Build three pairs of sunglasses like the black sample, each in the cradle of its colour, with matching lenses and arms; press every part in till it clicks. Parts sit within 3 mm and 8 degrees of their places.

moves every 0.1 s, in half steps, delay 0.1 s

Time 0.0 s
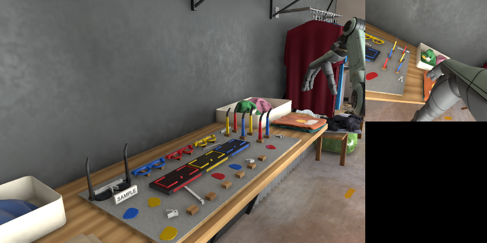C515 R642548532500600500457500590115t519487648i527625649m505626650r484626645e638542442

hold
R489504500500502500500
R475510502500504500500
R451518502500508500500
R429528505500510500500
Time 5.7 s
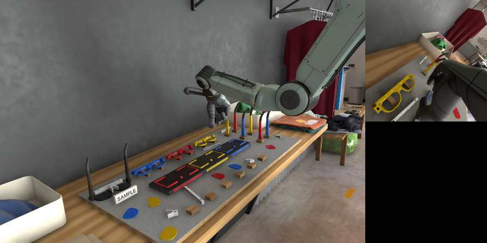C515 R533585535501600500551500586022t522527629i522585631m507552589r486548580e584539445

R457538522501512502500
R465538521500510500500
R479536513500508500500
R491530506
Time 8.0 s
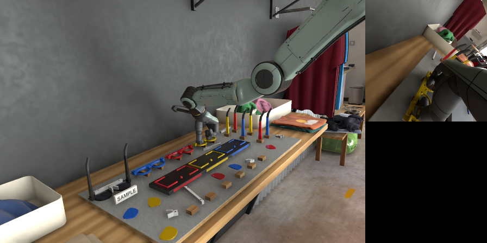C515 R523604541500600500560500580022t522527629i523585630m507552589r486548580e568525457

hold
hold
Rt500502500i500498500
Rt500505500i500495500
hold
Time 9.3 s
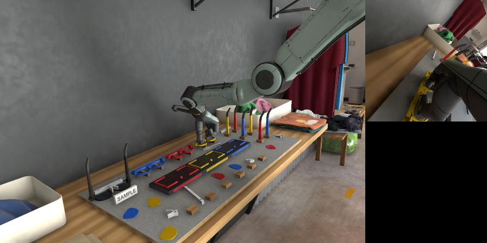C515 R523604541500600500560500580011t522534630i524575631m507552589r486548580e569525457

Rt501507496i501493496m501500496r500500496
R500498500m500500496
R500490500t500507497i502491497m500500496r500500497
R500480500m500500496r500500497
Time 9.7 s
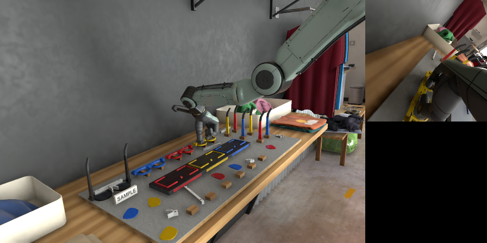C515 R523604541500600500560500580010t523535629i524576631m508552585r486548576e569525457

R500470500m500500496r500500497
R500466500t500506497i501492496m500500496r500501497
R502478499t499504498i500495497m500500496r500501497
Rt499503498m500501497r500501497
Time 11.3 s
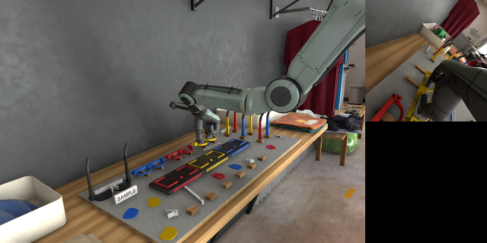C515 R522597520500600501561500579011t522535629i524575631m508553578r486551569e576536441

R494504388t500506497r500501498
R494504399t500507497i502491496
R496502420498502501500
R497502445
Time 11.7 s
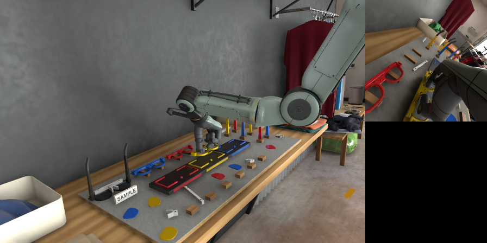C515 R520598495500600501563499578011t522535629i524575631m508554576r486552568e581542429

R496502469
Rt500506497i501492496
Rt500503498i501494497m500500499
Ri501495498m500500501r500499501
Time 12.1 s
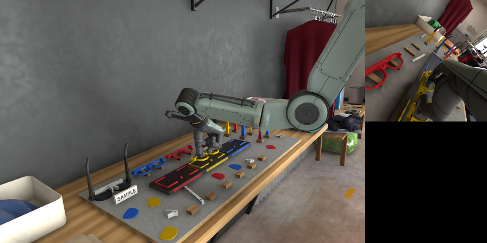C515 R520598487500600500563500577011t522534629i524575631m508554576r486552567e582544426

Rr500499502
R502506499m500499502
R502518499499502498500
R503522501
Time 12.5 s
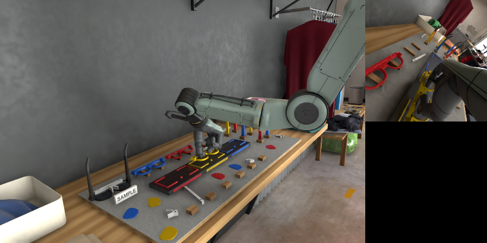C515 R520599487500600500563500577011t523535629i524575631m508554577r486551569e582544426

R501514502500502500500
R500508500
R500506500
R500504500
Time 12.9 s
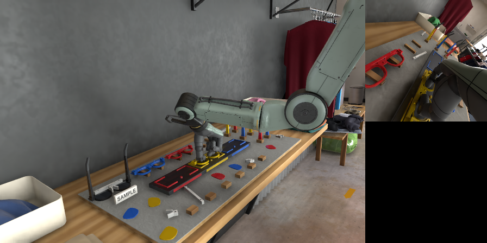C515 R520602487500600500565500576011t523535629i524575631m508553578r486551569e582543426

R500502500
Rt500501499i500497499
Rt499500500i500500501
Rt500499500i500501500
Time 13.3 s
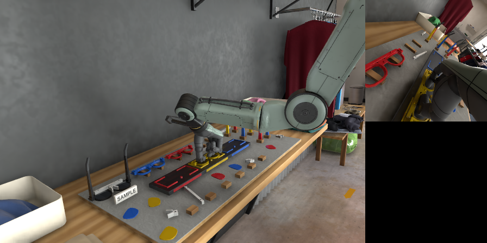C515 R520603487500600500564500576011t523534629i524575631m508553578r486551569e582543426

hold
Rt500498500i500502500
Rt500498500i500502500
Rt500497500i499504500
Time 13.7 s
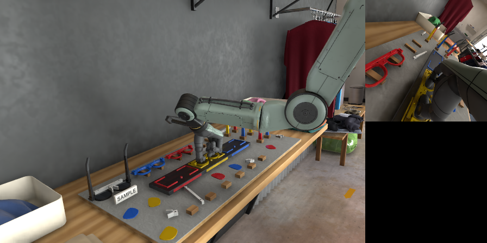C515 R520603487500600500564500576013t522533629i524576631m508553578r486551569e582543426

Rt500499500i499505500
hold
hold
hold
hold
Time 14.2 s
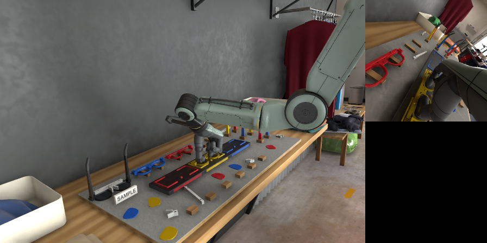C515 R520603487500600500564500576017t522531629i523581631m508553578r486551569e582543426

R500488500
R500476500500496500500t500498500i500502500m500500501r500500501
R495472504500484500500t500496500i499505500m500499506r500498505
R492476507500468500500i499504500m500499508r500498507
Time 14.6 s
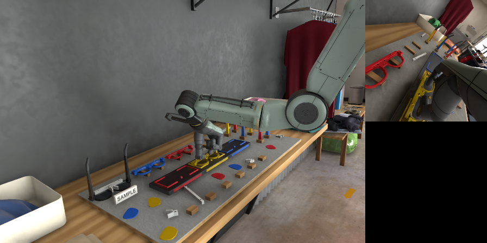C515 R520599488500600500562500578019t522530629i523583631m508553579r486551570e582543426

R486478512500448500500i499502499m500500507r500498507
R481480516500434500500m500500505r500499505
R479482517501426502500m500500504
R479482517501426502500t500500499r500500502
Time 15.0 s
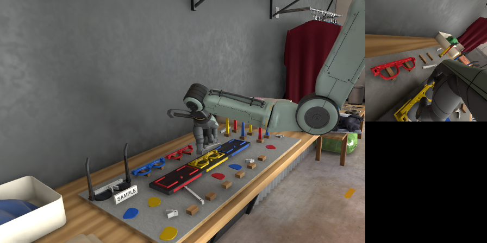C515 R516595490501600499525501597023t522527629i522585630m508552588r486548578e588546424

R481480516501428502500
R481480516501430502500
R481484516501432502500
R481484516501434502500
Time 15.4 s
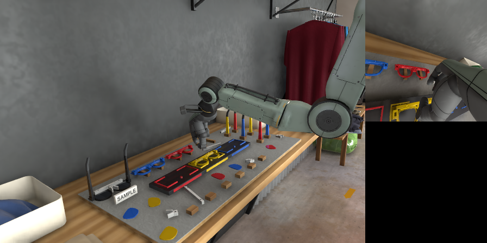C515 R512591494501600500477501597022t522527628i522585630m508552589r486548580e596548423

R482484514501436502500
R482484514499438503500
R481484516499440503500
R481484516498440501500
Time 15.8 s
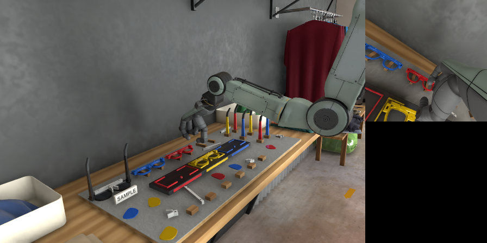C515 R508587497501600500429501571022t522527628i522586630m508552589r486548580e598548426

R483484516498438501500
R483484516499436503500
R481484516498436501500
R481482516500434500500
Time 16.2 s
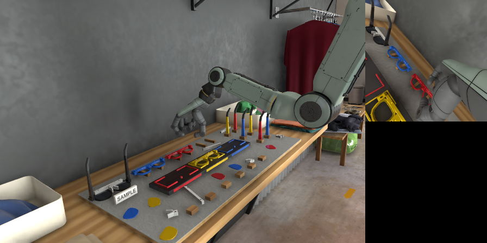C515 R504584501500600500405500530022t522527628i522586630m508552589r486548580e594545435

R479482517500428500500
R479482517498424501500
R479480517498426501500
R481480518497434499500
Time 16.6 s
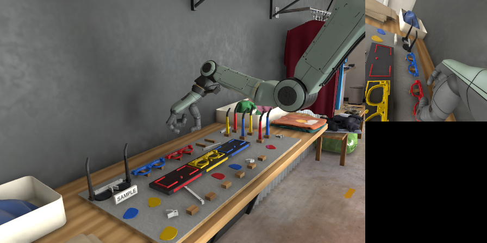C515 R499580504500600500403500476022t522527628i522586630m508552589r486548580e584537450

R483482516499438498500
R484484513500444500500
R485486510500450500500
R489488509500458500500
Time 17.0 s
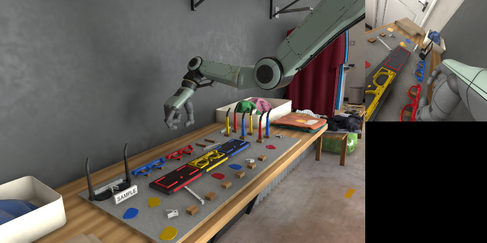C515 R495576508500600500424500435022t522527628i522586630m508552589r486548580e572522465

R490490508500468500500
R493494505500478500500
R499496503
hold
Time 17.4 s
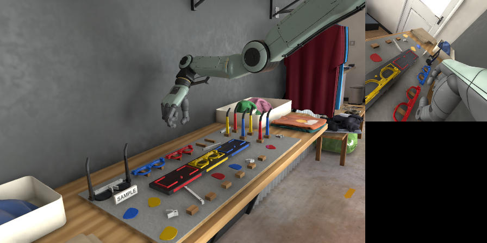C515 R493575509500600500440500420022t522527628i522586630m508552589r486548580e564509472

hold
R500500500
R500504500
R500514500e498512501
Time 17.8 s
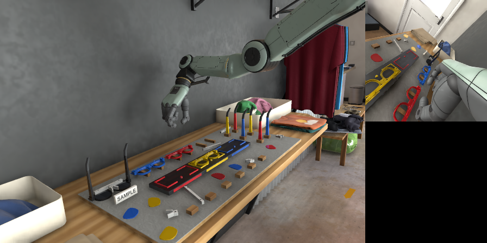C515 R494575509500600500440500420022t522527628i522586630m508552589r486548580e564509472

R500530500e498528501
R500544500e498536501
R498546501e498534501
R500540500e498534501
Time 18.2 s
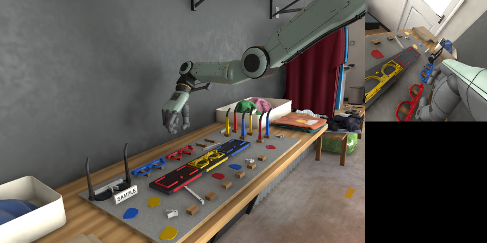C515 R494582509500600500440500420022t522527628i522586630m508552589r486548580e564514472

R500532500e500536500
R500534500e500536500
R500534500e498536501
R500534500e500536500
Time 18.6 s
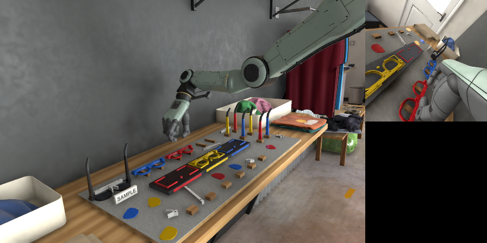C515 R494590509500600500440500420022t522527628i522586630m508552589r486548580e564521473

R500534500e500536500
R500528500e500538500
R500514500e500530500
Re500514500
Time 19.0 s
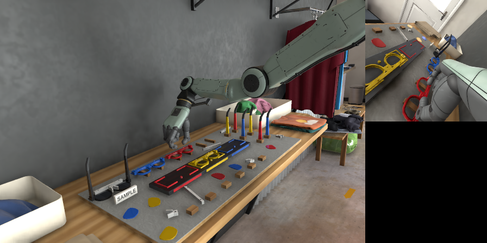C515 R493597509500600500440500420022t522527628i522586630m508552589r486548580e564529473

hold
hold
hold
R502518499
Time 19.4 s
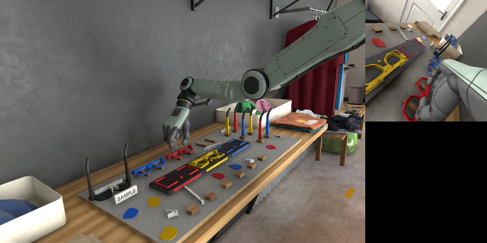C515 R493597509500600500440500420022t522527628i522586630m508552589r486548580e564531472

R504534499
R504534499
R501526502500498500500
R500514500
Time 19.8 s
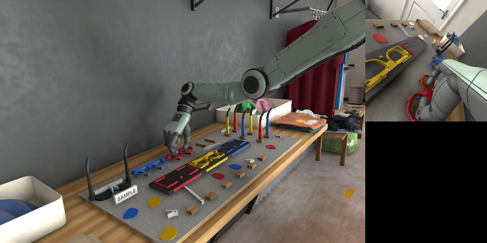C515 R494603509500600500440500420022t522527628i522586630m508552589r486548580e564531473

R500504500500500500500
hold
Rt500501500i500499500
Rt500505500i500496500
hold
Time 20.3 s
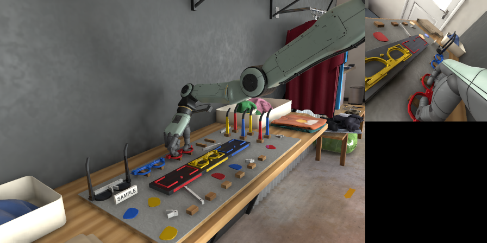C515 R494604509500600500440500420022t522528628i522585630m508552589r486548580e563529474

Ri500496500
Ri500496500
Rt500501500i501496500
Rt500502500i501496500
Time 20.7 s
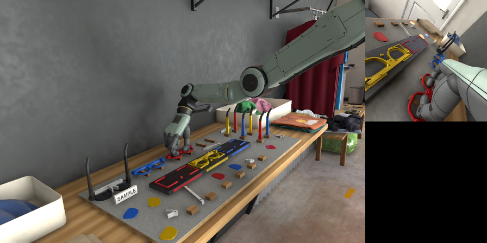C515 R494604509500600500440500420015t522532628i523580630m508552589r486548580e563529474

Rt500503500i500496500
Rt500503500i500496500
Rt500503500i500496500
Rt500500499i500499499
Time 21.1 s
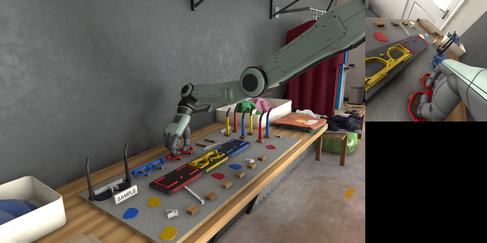C515 R494604509500600500440500420010t522535629i524576631m508552589r486548580e563529474

Rt501503498i501496498m500500497r500500498
Rt501506497i501494497m500499496r500500496
hold
Rt500508497i501492497m500500496r500500496
R500492500m500500496r500500497
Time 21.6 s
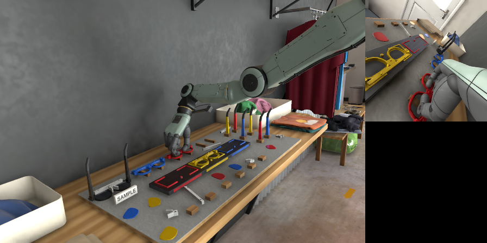C515 R494604509500600500440500420010t523535629i524576630m508551586r486548576e563529474

R500480500m500500496r500500497
R500468500m500500496r500501497
R500466500
R500476500m500500497r500501497
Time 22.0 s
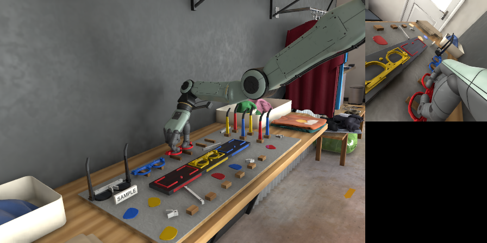C515 R494599509500600500440500420010t522535629i524575631m508552580r486549572e564531473

Rm500501497r500501497
hold
hold
R498500486m500502499r500502499
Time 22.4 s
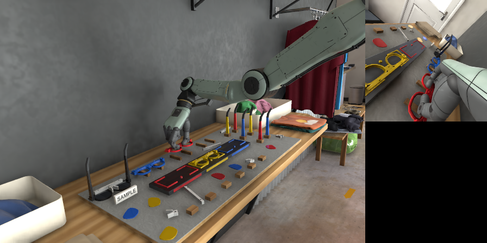C515 R494597509500600500440500420010t522535629i524575631m508553577r486550568e564531472

R498500468
R497500445
R494500427
R496502409
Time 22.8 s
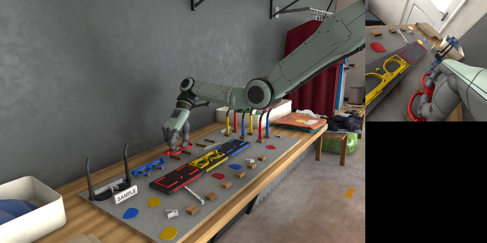C515 R493597500500600500440500420011t522535629i524575631m508554576r486552568e566538467

R495500396500502500500
R494500388
R494500384
R494502388497500499500
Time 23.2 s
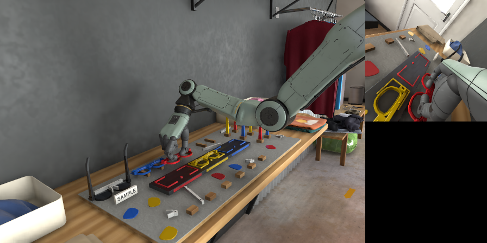C515 R492597477500600501439501421011t522535629i524575631m508555576r486552568e571552452

R494502401
R495504424
R497506450498500501500
R498504473
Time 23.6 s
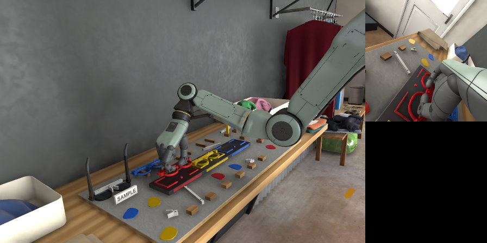C515 R491598458501600501439501421011t522535629i524575631m508555576r486552568e575559440

hold
R500500500
hold
hold
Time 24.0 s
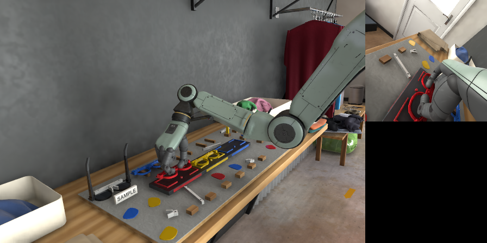C515 R491598455500600500439500421011t522535629i524575631m508555576r486552568e575560438

R501508502
R501522502500502500500
R501524502
R502514499
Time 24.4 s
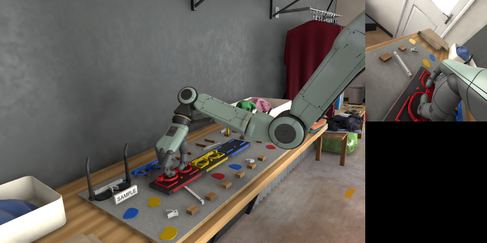C515 R491601455501600500439500421011t522535629i524575631m508555576r486552568e576560438

R500506500
R500506500
R500506500
Rt500507497
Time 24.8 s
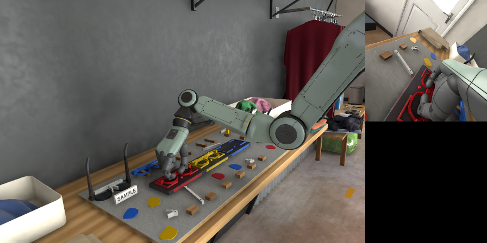C515 R491603455500600500438500421011t522535629i524575631m508555576r486552568e576561437

Rt500503499i500496499
Rt500499500i500500501
Ri500501500
Rt500499500
Rt500499500i500502500
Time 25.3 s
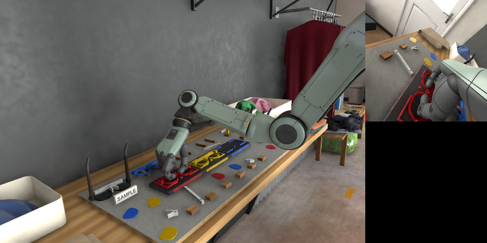C515 R491603455500600500438500421012t522534629i524575631m508555576r486552568e577561437

Rt500498500i499503500
R500500500t500497500i499505501
Rt500499500
Ri499504501
hold
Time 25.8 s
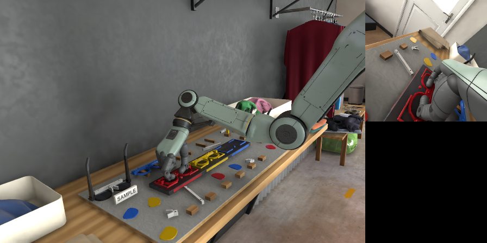C515 R491603456500600500438500421016t522531629i523579630m508555576r486552568e577561437

hold
R500488500
R497478503
R484476513m500499504r500498504
R467482526t500498500m500500507r500499506
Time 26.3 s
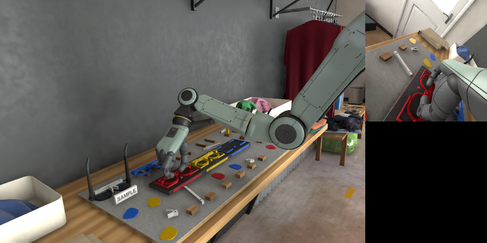C515 R491600456500600500439500421017t522532629i523582631m508555576r486552568e576560438

R450490542500498500500t500496499i499503499m500500507r500499506
R437494553m500500507r500499506
R437496553500498500500i500503499m500499506r500498505
R444496548i500501500m500499505r500498504
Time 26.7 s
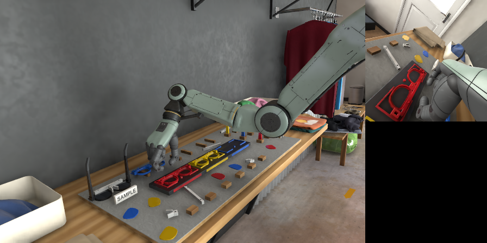C515 R481598464501600500439500421021t522529628i522584630m508554584r486550575e566552445

R451496544r500499503
R455496538501500502500
R463498530t500499501
R476500521
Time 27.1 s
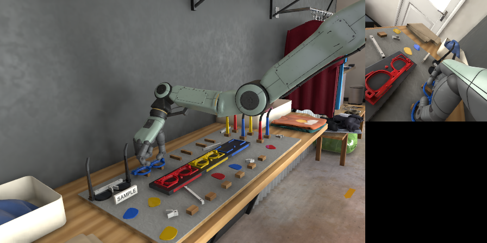C515 R469597474501600499440500420022t522528628i522585630m508553589r486548580e554537454

R491500510
hold
R500498500
hold
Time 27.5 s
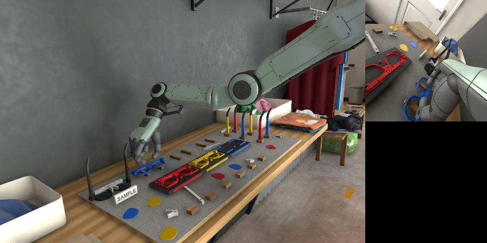C515 R466597477501600499440500420023t522527629i522585630m508553589r486548580e551531457

R500508500
R501524502
R501532502
R500528500
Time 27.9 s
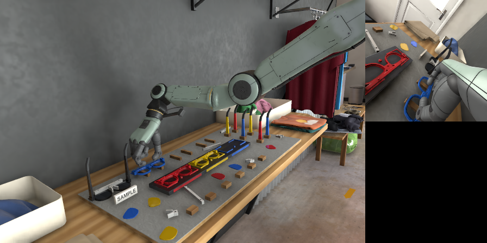C515 R466600477500600499440500420023t522527629i522585630m508553589r486548580e550531457

R500520500
hold
hold
hold
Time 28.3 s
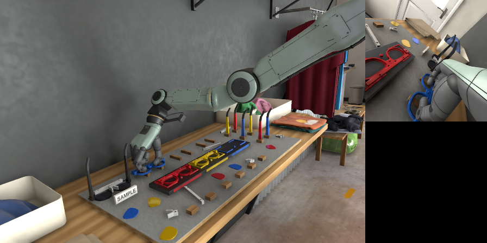C515 R466604477500600499440500420023t522527629i522585630m508553589r486548580e550530457

hold
Rt500503500i500497500
Rt500505500i500495500
hold
Ri500495500
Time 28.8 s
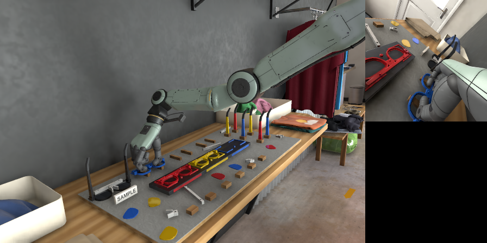C515 R466604477500600499440500420019t522530629i523582630m508553589r486548580e550530457

Ri500495500
Rt500502499i500495500
Rt500503500i500495500
Rt500504500i500495500
